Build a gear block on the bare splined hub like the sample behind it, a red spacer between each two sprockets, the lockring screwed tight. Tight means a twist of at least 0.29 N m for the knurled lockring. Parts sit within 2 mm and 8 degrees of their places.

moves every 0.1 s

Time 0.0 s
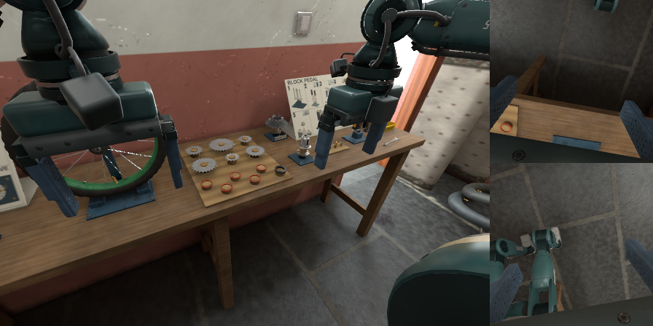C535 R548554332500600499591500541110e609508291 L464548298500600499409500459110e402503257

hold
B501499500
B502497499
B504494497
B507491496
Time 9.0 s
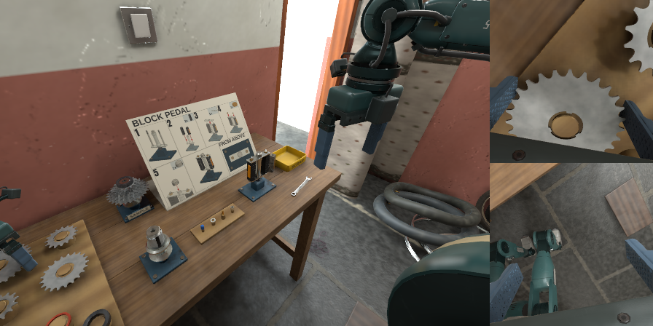C535 R548554332500600499591500541110e609508291 L361623322500600500596500470109e383545253

L500500500500500500490
L500500500500500500490
L500500500500500500490
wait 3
L500499500
L500493500
L501486500
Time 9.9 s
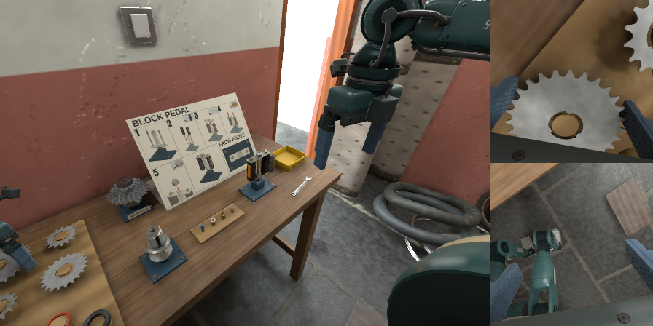C535 R548554332500600499591500541110e609508291 L361622322500600500595500470109e383545253

L507477501
L516472501e497478497
L530474503
L543479505
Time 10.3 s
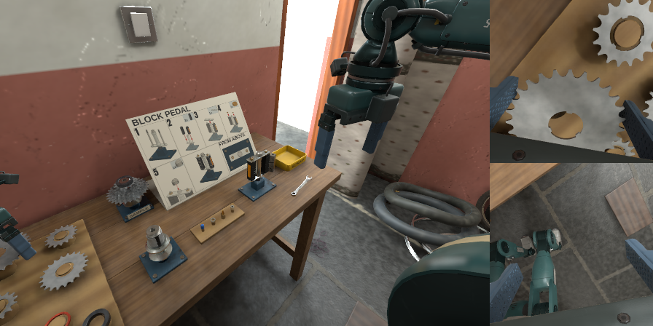C535 R548553332500600499591500541110e609507291 L368611323500600500596501470109e382536251

L550484506
L553487506
L554488506
L553488506
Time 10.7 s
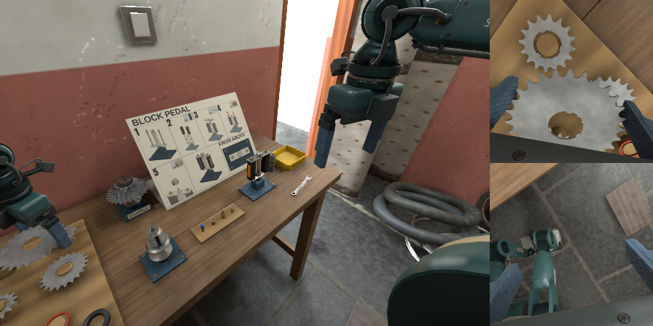C535 R548553332500600499591500541110e609507291 L391605325499600500596501470109e384530252

L553489506
L553490506
L554490507500501499500
L554491506e519490518
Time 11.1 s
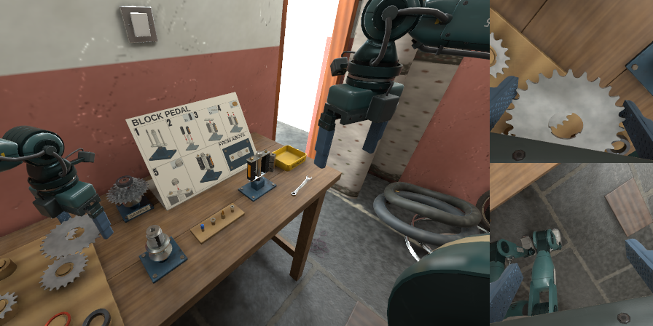C535 R548553332500600499591500541110e609507291 L414600328500600500595500470109e390526259

L553494505e521491519
L553495506e523495520
L552498506e526497521
L549499506
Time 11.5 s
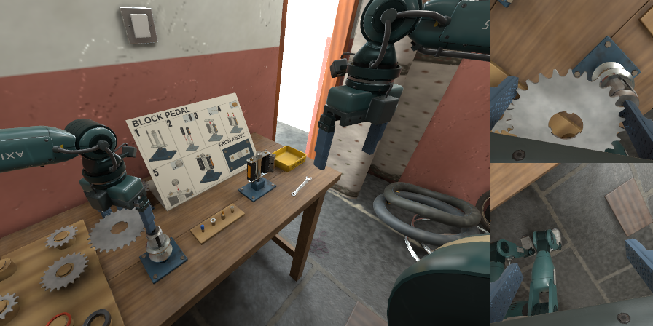C535 R548554332500600499591500541110e609508291 L438599330500600500595500470109e400524267

L541501505
L532504504
L519508502
L508509501
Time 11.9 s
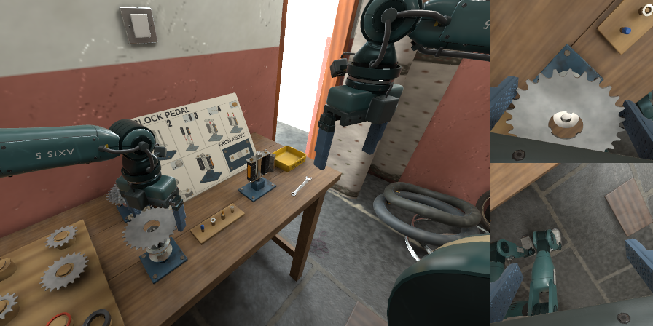C535 R548554332500600499591500541110e609508291 L452600332500600500595500470109e408525273

L502506500
hold
hold
hold
L498499500
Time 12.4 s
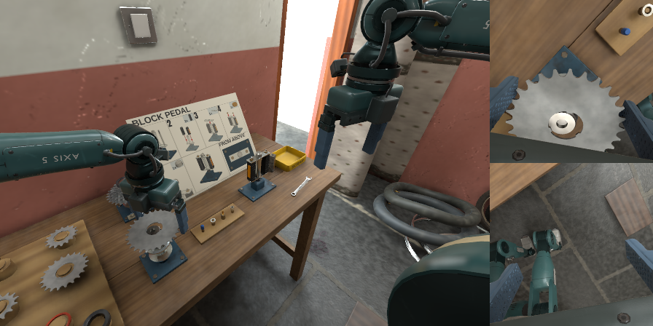C535 R548554332500600499591500541110e609508291 L452602332500600500595500470109e409526273

L498500499500501500500
L498500499
L498500499
L498502500
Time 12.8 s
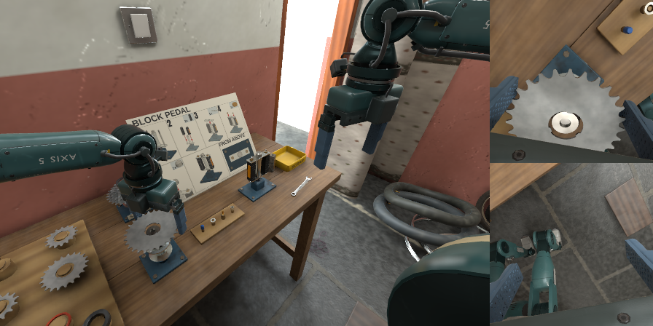C535 R548554332500600499591500541110e609508291 L451602331500600500595500469109e408526273

L499504500
L500505500
L500505500
L500506500
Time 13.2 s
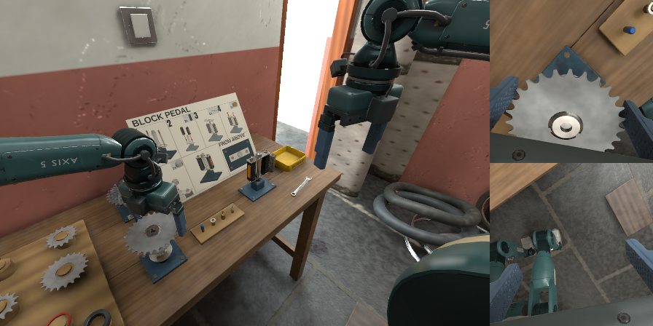C535 R548554332500600499591500541110e609508291 L451604331500600500595500469109e408527273

L500505500
L500505500
L500505500
L500505500
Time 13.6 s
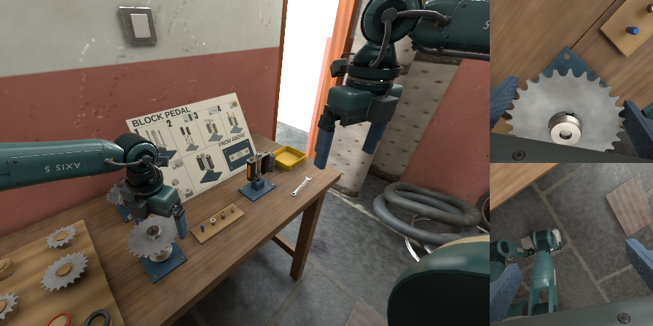C535 R548554332500600499591500541110e609508291 L451607331500600500595500469109e408528274

L500505500
L500505500
L500505500
L500505500
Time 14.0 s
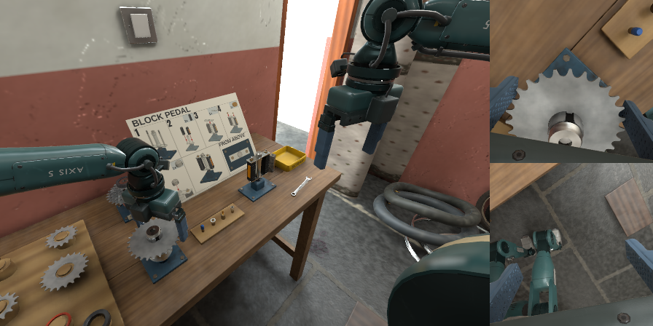C535 R548554332500600499591500541110e609508291 L451609331500600500595500469109e408530274

L500505500
L500505500
L499505500
L499505500
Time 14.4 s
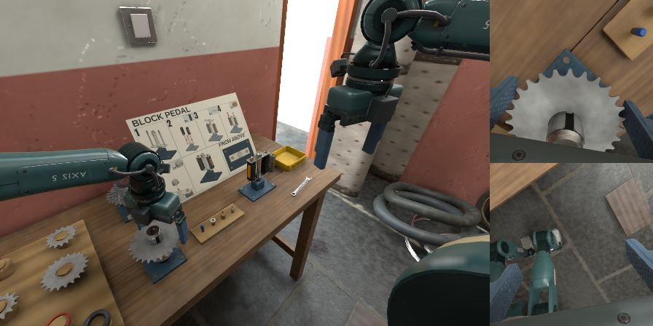C535 R548554332500600499591500541110e609508291 L451611331500600500595500469109e408531274

L500505500
hold
hold
L500501500500500500510
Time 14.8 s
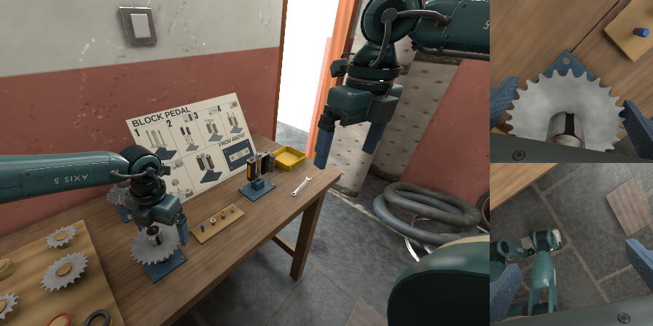C535 R548554332500600499591500541110e609508291 L451613331500600500595500469109e408532275

hold
L500499501
L501494503
L502486505
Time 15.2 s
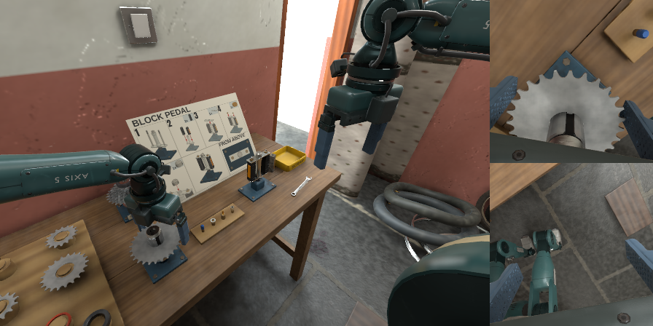C535 R548554332500600499591500541110e609508291 L451612332500600500595500469110e409531275

L502473505
L501463502500500500460
L498463497500501500460
L494470492500501500460
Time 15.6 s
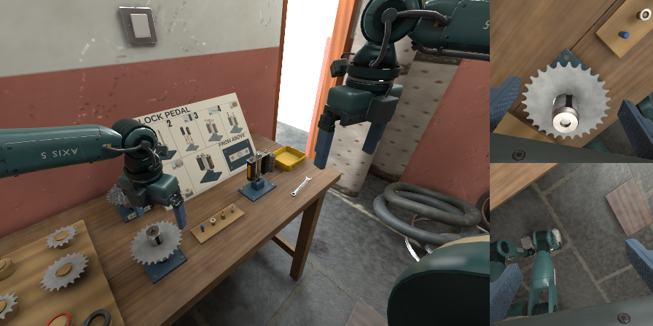C535 R548554332500600499591500541110e609508291 L451598333500600500595500468101e408525273

L483482482499502500460
L473492470499504500465e471486475
L467500463500506500500
L466505460500507500500
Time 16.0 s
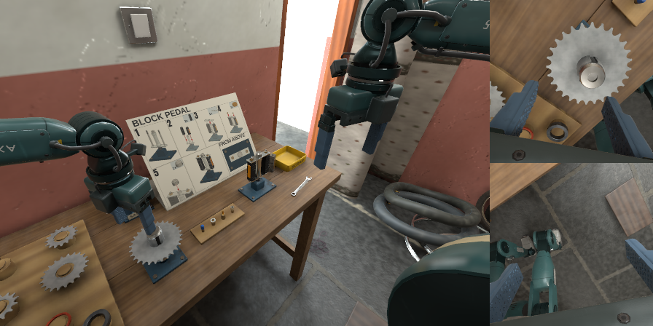C535 R548554332500600499591500541110e609508291 L443593323500600500593500464069e397519263

L466511460499508500500
L465516460499508501500
L466520461500508500500
L467521462500508500500
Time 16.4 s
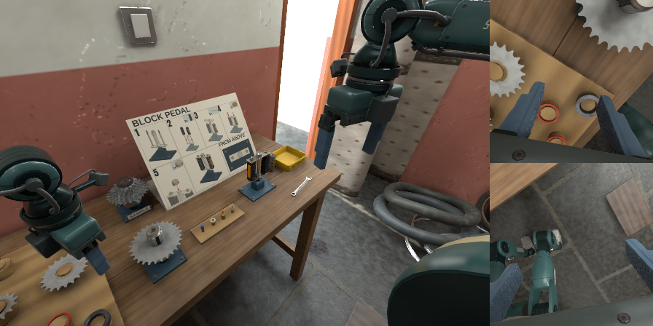C535 R548554332500600499591500541110e609508291 L426600304500600501588500452057e382522246

L468522464499507501500
L471523467499506501500e483510467
L479525476499504500500e488509476
L487525485
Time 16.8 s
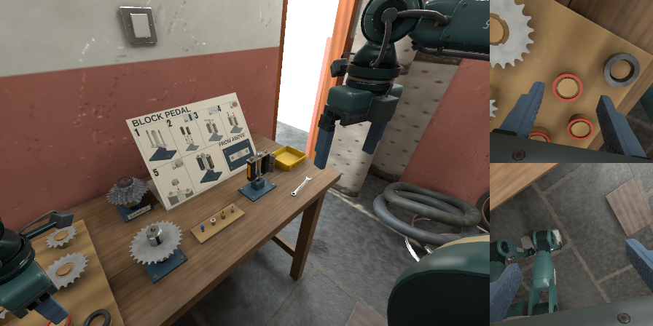C535 R548553332500600499591500541110e609508291 L414610290500600500583500444057e374527232

L493521493
L498514499500501500500
L500507500
hold
